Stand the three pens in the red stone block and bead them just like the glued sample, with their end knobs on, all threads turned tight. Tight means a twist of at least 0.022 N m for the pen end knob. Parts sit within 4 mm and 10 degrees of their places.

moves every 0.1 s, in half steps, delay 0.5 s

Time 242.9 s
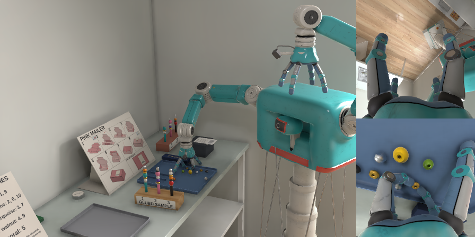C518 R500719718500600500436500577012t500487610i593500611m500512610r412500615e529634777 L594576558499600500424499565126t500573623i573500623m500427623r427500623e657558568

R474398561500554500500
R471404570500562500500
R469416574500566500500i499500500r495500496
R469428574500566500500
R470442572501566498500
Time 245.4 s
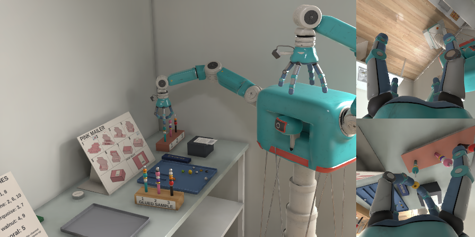C518 R471673790500600500600500505012t500487611i585500616m500512611r413500616e542608786 L594575558499600500424499565126t500573623i573500623m500427623r427500623e657558568

R499510502
R499524504
R501524503
R501516503
R502512501
R502510501
R500506500
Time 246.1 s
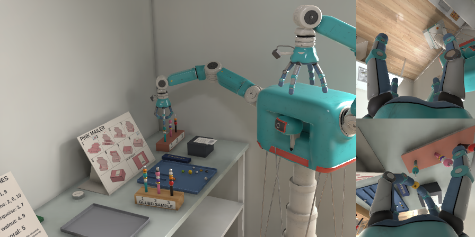C518 R470674790500600500600500504012t500487611i585500616m500512611r413500616e542608786 L594576558499600500424499565126t500573623i573500623m500427623r427500623e657558568

hold
hold
hold
hold
hold
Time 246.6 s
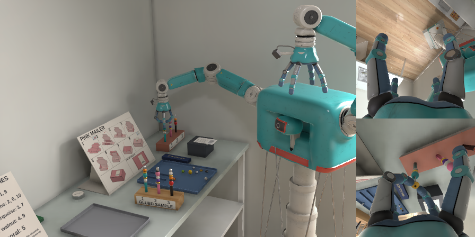C518 R470679790500600500600500504012t500487611i585500616m500512611r413500616e541610786 L594576558499600500424499565126t500573623i573500623m500427623r427500623e657558568

R502508501
R501518503
R501524503
R499520502
R500510500
hold
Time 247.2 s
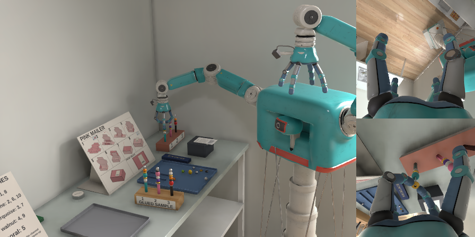C518 R470679790500600500600500504012t500487611i585500616m500512611r413500616e541610786 L594576558499600500424499565126t500573623i573500623m500427623r427500623e657558568

hold
hold
Rt500501499m500499499r498500498
Rt500499500m500499500r499500500
Rt500498500m500502500
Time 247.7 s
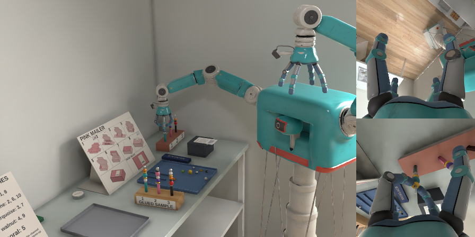C518 R470685790500600500600500504012t500487611i585500616m500512611r413500616e540613786 L594576558499600500424499565126t500573623i573500623m500427623r427500623e657558568

Rt500497500m500503500
Rt500496500m500504500
Ri502500499m500504500r499500499
Ri506500496r495500496
Ri506500496m500502500r493500494
R500494500i506500496r493500494
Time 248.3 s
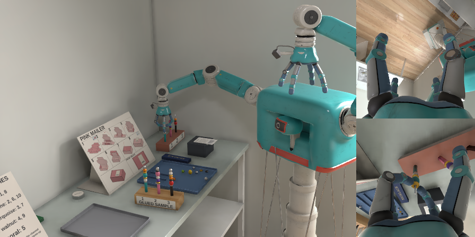C518 R470685790500600500600500504015t500485611i585500616m500513611r414500617e540613786 L594576558499600500424499565126t500573623i573500623m500427623r427500623e657558568

R500488500i505500497m500501500r494500496
R502470501i504500497
R502444501i503500497r498500498
R502434501r499500499
R500444500
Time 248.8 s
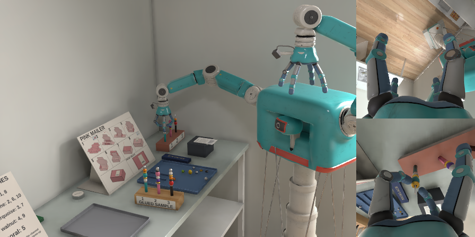C518 R470685790500600500600500504023t500482611i590500613m500518611r409500612e540613786 L594576558499600500424499565126t500573623i573500623m500427623r427500623e657558568

R499464502i502500498
R501484503i502500498
Ri502500498
Ri502500498
R500498500i502500498
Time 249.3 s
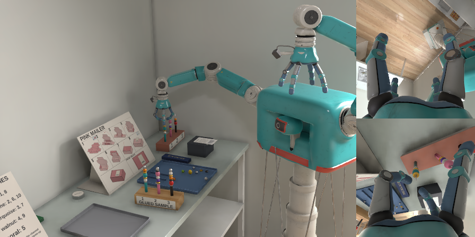C518 R470673790500600500600500504024t500482611i593500611m500518611r404500609e541609786 L594576558499600500424499565126t500573623i573500623m500427623r427500623e657558568

Rt500498502i501500499m500502502r501500501
Rt500486510i497500502m500514510r506500505
Rt500468514i490500506m500533514r514500510
Rt500458511i485500508m500547510r520500513
Rt500460503i488500506m500542503r518500511
Rt500474498i493500502r512500506
Ri499500499
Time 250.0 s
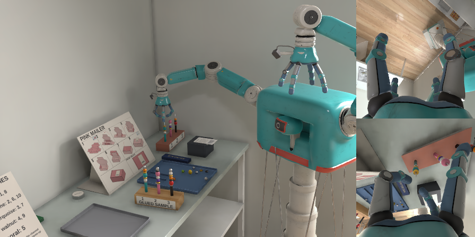C518 R470670790500600500600500504026t500480612i590500614m500519612r405500609e542608786 L594576558499600500424499565126t500573623i573500623m500427623r427500623e657558568

Ri502500498
Ri503500497
R506498494500498500500t500509499i495500497m500492499r508500500
R513498479t500512499i491500497m500488499r512500500
R527496456500496500500t500511500r512500500
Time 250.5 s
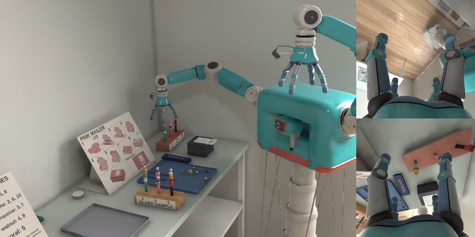C518 R470670790500600500600500504126t500429624i570500626m500571624r426500623e542608786 L594576558499600500424499565126t500573623i573500623m500427623r427500623e657558568

R546496431500492500500t500509500i492500499m500490500r511500500
R560498408498488499500t500507500i489500500m500488500r511500500
R567498393498486499500t500506500i488500500m500488500r511500500
R569500388500486500500t500506500i489500500m500489500r511500500e524474504
R569504388500486500500t500506500i489500500m500488500r511500500e515488505
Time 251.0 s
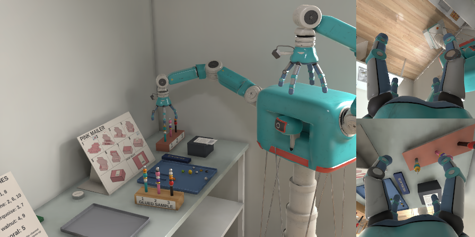C518 R472670787500600500600500505113t500437623i562500624m500563623r437500623e543606786 L594576558499600500424499565126t500573623i573500623m500427623r427500623e657558568

R569512388498484499500t500507500i488500500m500488500r512500500
R570524390499484497500t500508500i488500500m500488500r512500500
R567538393499484497500t500508500i488500500m500488500r512500500
R562552400498486499500t500508500i488500500m500488500r512500500
R558566406498488499500t500512500i487500500m500488500r513500500
